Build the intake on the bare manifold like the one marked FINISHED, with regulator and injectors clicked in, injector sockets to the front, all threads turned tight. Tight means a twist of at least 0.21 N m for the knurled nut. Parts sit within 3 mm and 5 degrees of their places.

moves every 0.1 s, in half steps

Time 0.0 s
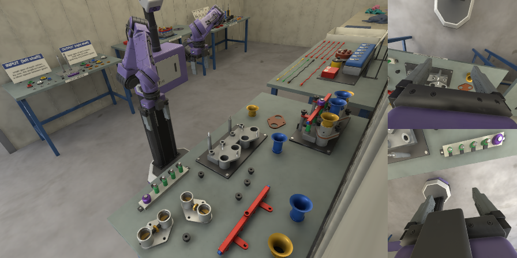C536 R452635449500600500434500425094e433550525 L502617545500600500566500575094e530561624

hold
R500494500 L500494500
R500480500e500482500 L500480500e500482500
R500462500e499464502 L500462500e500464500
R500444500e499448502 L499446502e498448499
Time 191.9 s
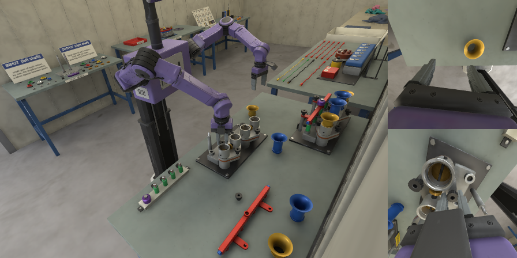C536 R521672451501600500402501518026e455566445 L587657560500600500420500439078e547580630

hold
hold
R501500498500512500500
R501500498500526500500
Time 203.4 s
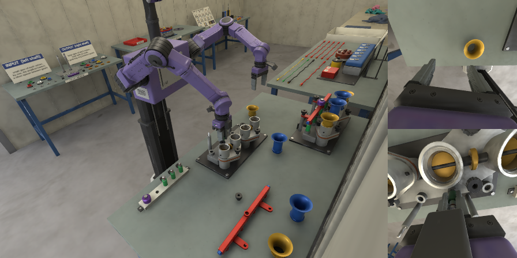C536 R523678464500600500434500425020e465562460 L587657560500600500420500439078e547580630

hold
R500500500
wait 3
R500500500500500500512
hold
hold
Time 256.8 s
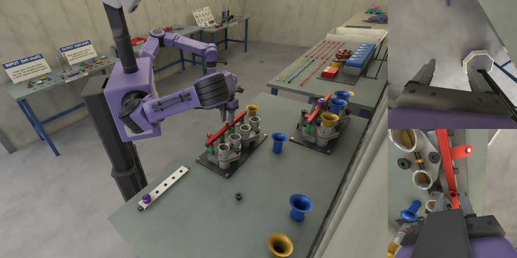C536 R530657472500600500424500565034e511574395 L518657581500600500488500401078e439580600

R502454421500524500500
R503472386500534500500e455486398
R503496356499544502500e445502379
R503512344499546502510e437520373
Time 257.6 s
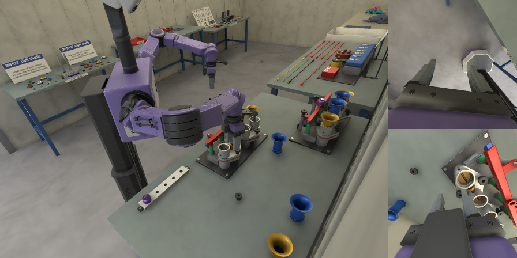C536 R531658425500600500465500594044e490577359 L518657581500600500488500401078e439580600

R501562351498546499500
R502570353498544499500
R500582361497542501500
R502590371497538501500
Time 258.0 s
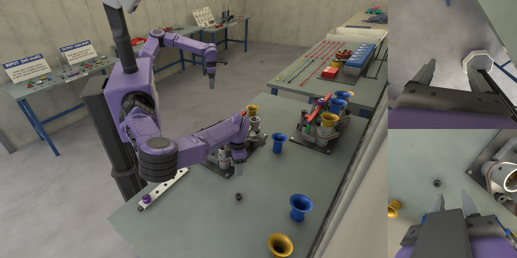C536 R531670400500600500491500600044e475591345 L518657580500600500488500401078e439580601

R500592400497530501500
R501586430498520499500
R499560463498512499500
R501532482
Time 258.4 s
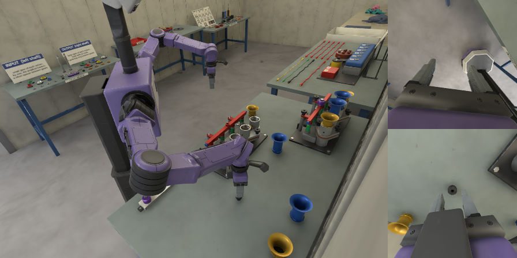C536 R531683389500600500503500600044e468598342 L518657581500600500488500401078e439580600

R500508496498502499500
hold
hold
R502516501
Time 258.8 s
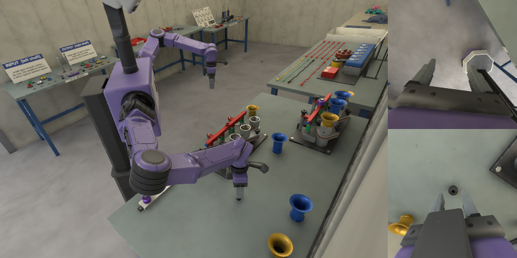C536 R531684389500600499503501600044e469598342 L518657581500600500488500401078e439580600

R503534504502498501500
R503546504
R503544504
R502532501
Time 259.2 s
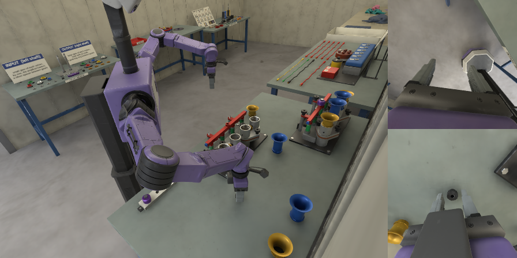C536 R531691389500600500502500600044e473596344 L518657581500600500488500401078e439580600

R500518500
R498508499
hold
hold
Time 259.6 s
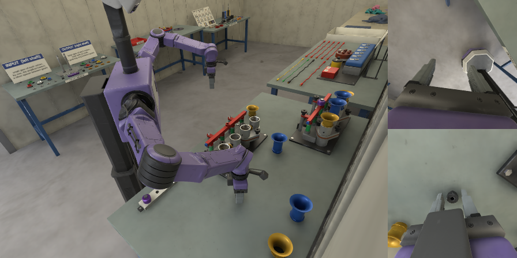C536 R531693389500600500502500600044e474596344 L518657581500600500488500401078e439580600

R500500500500500500460
R500498500500500500460
R500498500500500500473
hold
R500500500
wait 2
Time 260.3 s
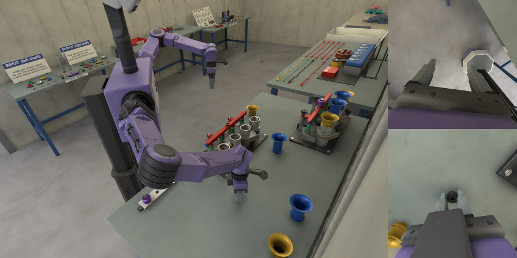C536 R531693389500600500502500600027e474596344 L518657581500600500488500401078e439580600

R500486500
R500468504500498500500
R505434521500490500500
R508404543500478500500e496490498
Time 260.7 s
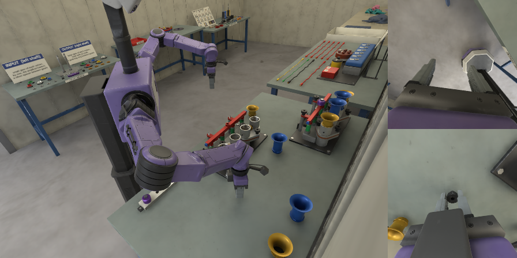C536 R532686391500600500499500600027e472596343 L518657580500600500488500401078e439580600

R513388573499462502500e523468512
R512390600499446502500e548446528
R509402621499434502500
R504410632500426500500
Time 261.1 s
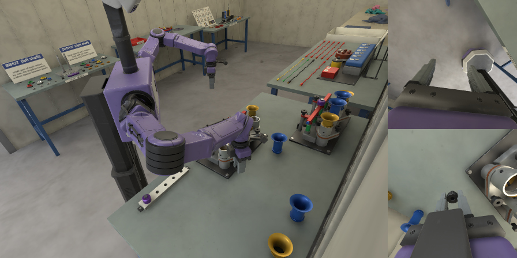C536 R534667408500600499467501595027e479588347 L518657581500600500488500401078e439580600

R489422637500420500500
R476432641502414501500
R459442644502410501500e565450578
R447452644502408501500e561460581
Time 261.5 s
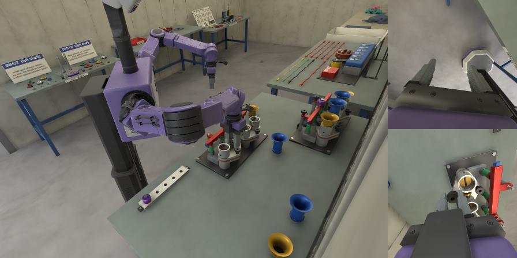C536 R530655432500600499425501566027e491576360 L518657581500600500488500401078e439580600

R431464640502408501500e556470581
R419474633502408501500
R405494621501412503500
R403512607501420503500
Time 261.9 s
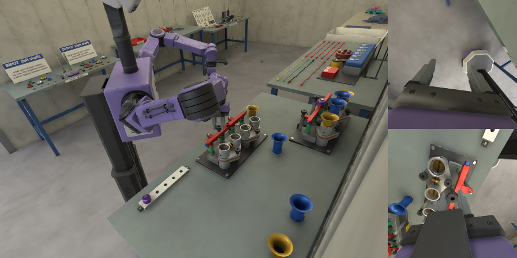C536 R516652455500600498402501517027e501571375 L518657581500600500488500401078e439580600

R419536579504440502500
R445548552504460502500
R471540525504480502500
hold
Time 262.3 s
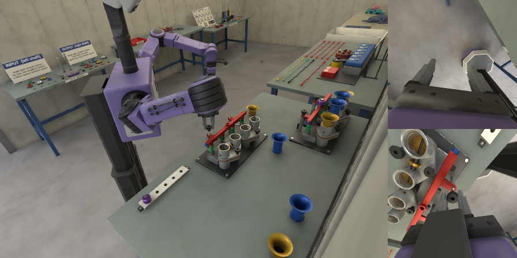C536 R506658464500600499400499494027e507572386 L518657581500600500488500401078e439580600

hold
hold
hold
hold
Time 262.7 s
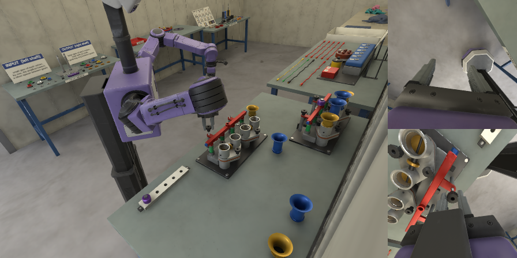C536 R506658464499600500400499494027e507573386 L518657581500600500488500401078e439580600

R500502500
R500506500
R500510500
R500512500
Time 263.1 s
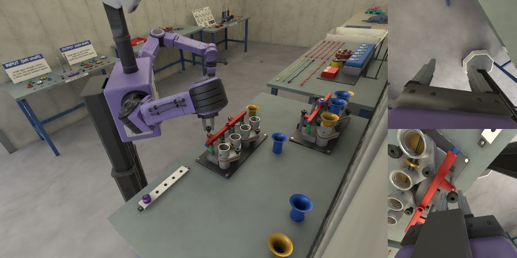C536 R506660464499600500400499494027e508573386 L518657581500600500488500401078e439580600

R500512500
R500514500e504512500
R500514500e505514498
R500516500
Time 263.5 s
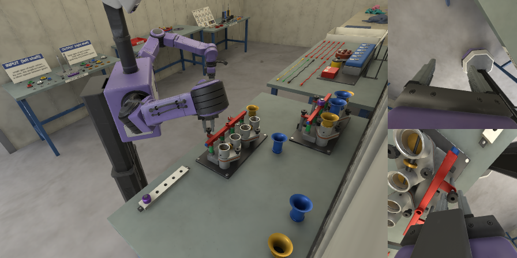C536 R506662464499600499400499494027e508575387 L518657581500600500488500401078e439580600

R500512500
R500510500
R500504500
hold
hold
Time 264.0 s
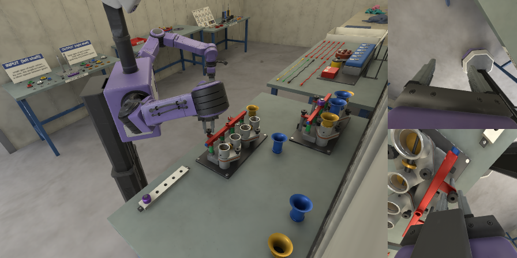C536 R506663464499600500400499494027e509576387 L518657581500600500488500401078e439580600

R500504500500548500500
R500504500500598500500
R500504500498636499500e489456524
R500502500498646499500
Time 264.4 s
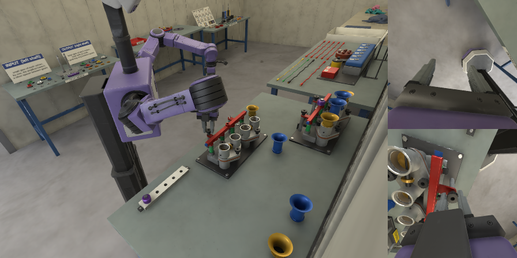C536 R506663464499600500404499527027e508571389 L518657580500600500488500401078e439580600

R500502500498648499500
R500502500498648499500e482448533
R500502500498648499500
R500502500498646499500
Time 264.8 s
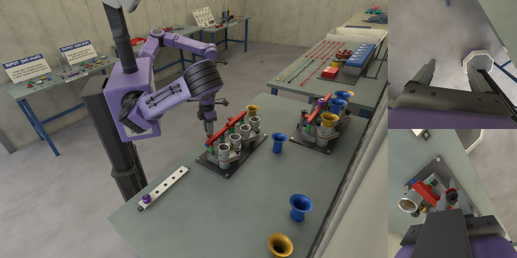C536 R506663464499600500470500596027e504563393 L518657581500600500488500401078e439580600

R500502500498646499500e471444546
R500502500498646499500
R500502500497648501500
R500502500497648501500
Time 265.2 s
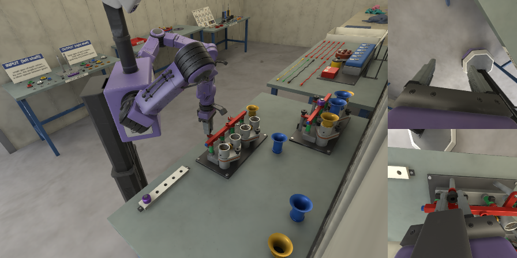C536 R506663464500600501555500584027e499553401 L518657581500600500488500401078e439580600

R500502500497648501500e457450563
R500502500497646501500
R500502500497646501500
R500502500497646501500
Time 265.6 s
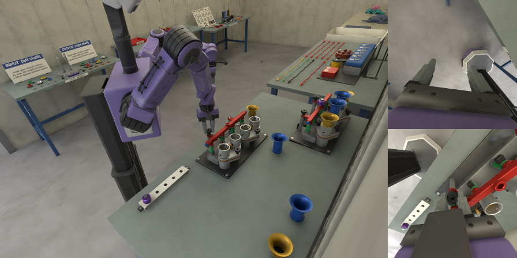C536 R506663464500600500599500510027e491544412 L518657581500600500488500401078e439580600

R500502500498646499500
R500502500498646499500
R498502499498646499500e452480558
R498502499498646499500
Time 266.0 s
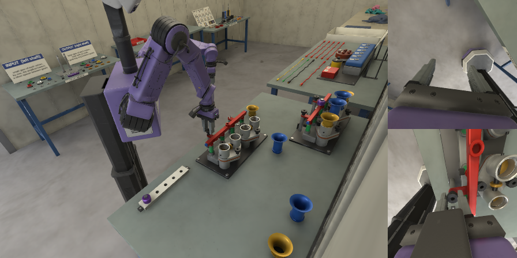C536 R506663464500600500571500429027e482539423 L518657581500600500488500401078e439580600

R498502499498646499500
R498502499498646499500
R498502499498646499500e469496540
R498500499498646499500e485500519
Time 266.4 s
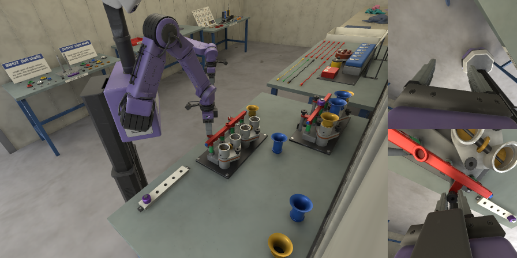C536 R506663464500600500490500401027e474538432 L518657581500600500488500401078e439580600

R500500500498646499500e496500507
R500500500499644502500e498502504
R500500500500646500500e501502503
R500500500500646500500e497502505
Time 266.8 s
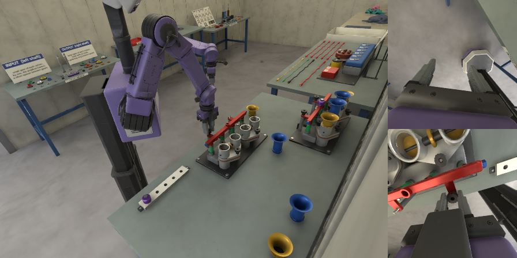C536 R506664464500600500417500444027e474538433 L518657581500600500488500401078e439580600

R499500502500646500500
R499500502500638500500e472502535
R499500502500598500500
hold
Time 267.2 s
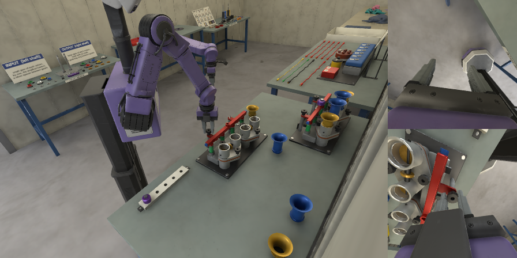C536 R506664464500600500402500522027e470537437 L518657581500600500488500401078e439580600

hold
R500500500499502502500
hold
hold
hold
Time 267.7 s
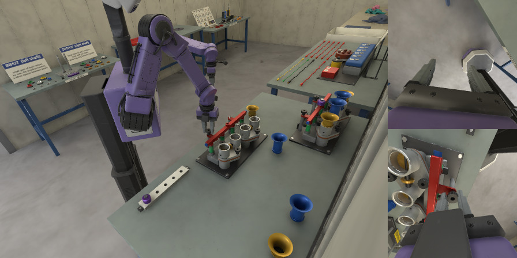C536 R506664464500600500404500528027e470538438 L518657581500600500488500401078e439580600

R500500500500500500510
R500500500500500500506
hold
hold
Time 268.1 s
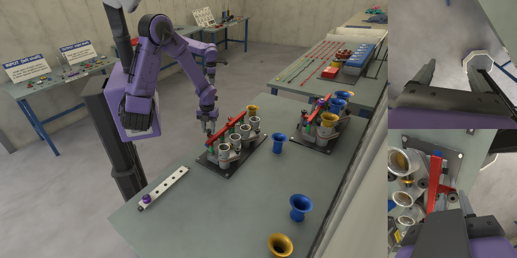C536 R506664464500600500404500528033e470538438 L518657581500600500488500401078e439580600

R500500500500492500500
R500500500500460500500
R500500500500422500500
R500500500499388502500
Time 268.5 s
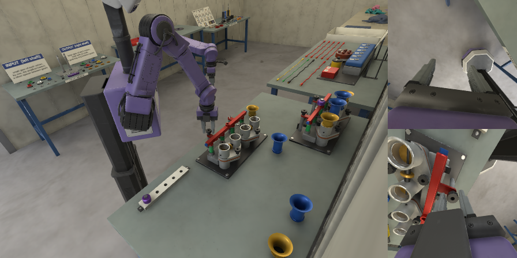C536 R506664464500600500400500509033e471537436 L518657581500600500488500401078e439580600

R500500500499370502500e543504450
R500500500502362501500
R500500500502362501500
R500500500502362501500
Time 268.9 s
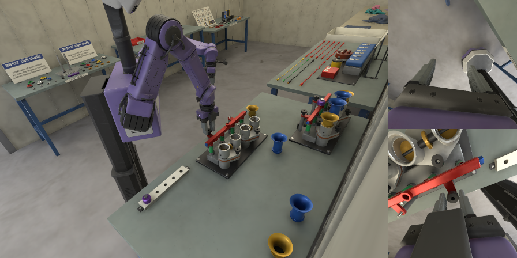C536 R506664464500600500425499434033e479538427 L518657581500600500488500401078e439581600

R498500499500362500500e548516444
R500500500500360500500
R500500500500360500500
R501500498500360500500
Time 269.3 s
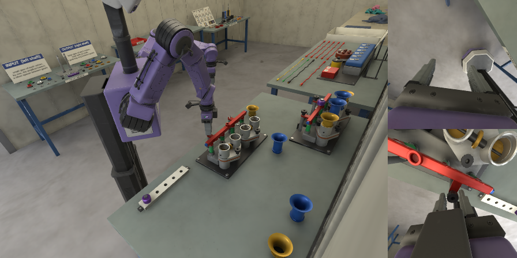C536 R506664464500600499489499401033e487542417 L518657581500600500488500401078e439580600

R501500498502360501500e551538435
R500500500502360501500
R500500500500362500500e550550436
R500500500500362500500
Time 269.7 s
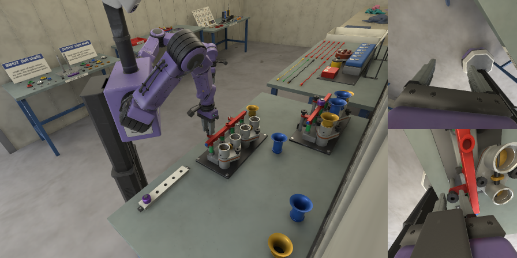C536 R506664464500600500575500433033e496549406 L518657581500600500488500401078e439580600

R500500500500362500500
R500500500500360500500e536554451
R500500500500360500500
R500500500500360500500e530556457
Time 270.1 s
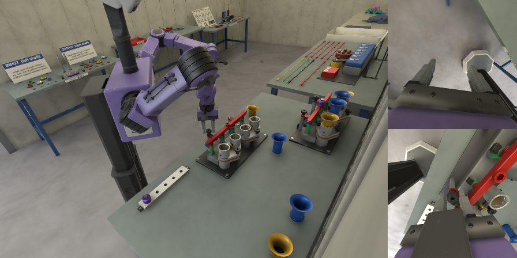C536 R506664464500600500599500512033e502558397 L518657581500600500488500401078e439580601

R500500500500360500500
R500500500500360500500e524554465
R500500500500360500500
R500500500501360503500
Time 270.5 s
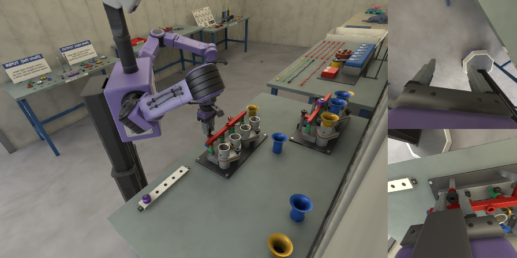C536 R506664464500600499557501582033e506567391 L518657581500600500488500401078e439580600

R500500500501360503500e516550475
R500500500500360500500
R500500500500360500500e513550475
R498500499500360500500
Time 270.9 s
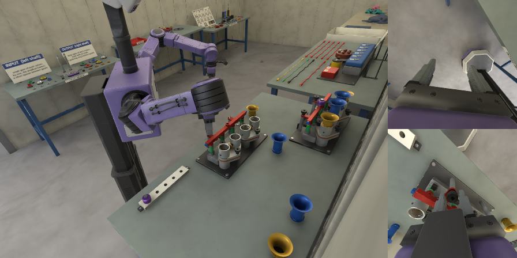C536 R506663464500600499476501597033e509575387 L518657581500600500488500401078e439580600

R500500500502360501500
R500500500502360501500e507544483
R500500500502362501500
R500500500500368500500
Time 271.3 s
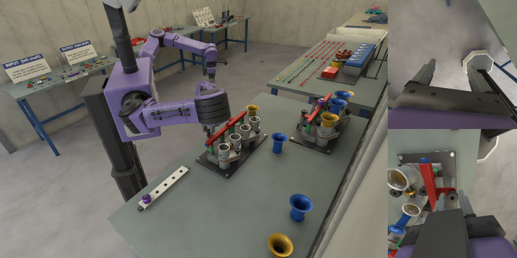C536 R506663464500600499412500547033e510583384 L518657581500600500488500401078e439580600

R500502500500382500500e505538491
R500500500500420500500
R498500499500460500467
hold
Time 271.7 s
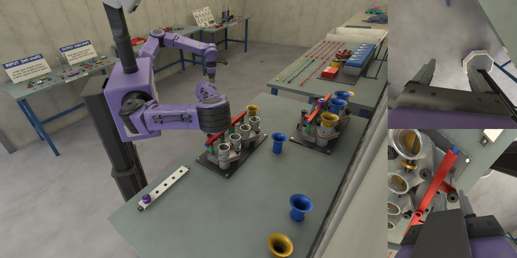C536 R506664464500600499400500495033e511588383 L518657581500600500488500401078e439580600

R498500499500508500500
R500500500500550500500
R500500500500598500500
R500500500500632500500e495462509
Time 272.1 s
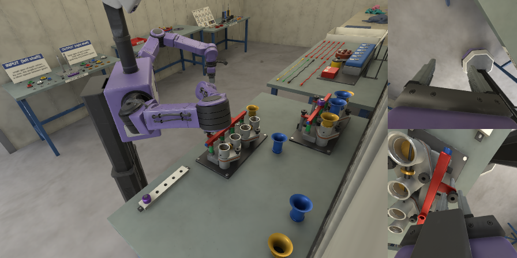C536 R506664464500600499400500509026e510585384 L518657581500600500488500401078e439580600

R500500500500644500500
R500500500500646500500e492460514
R500500500498646499500
R500500500498646499500e492456519
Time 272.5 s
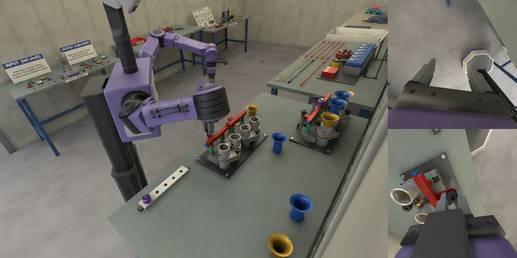C536 R506664464499600500450500587026e509578386 L518657581500600500488500401078e439580600

R500500500498648499500
R500500500498648499500e489454521
R500500500498648499500
R500500500498646499500e484452530
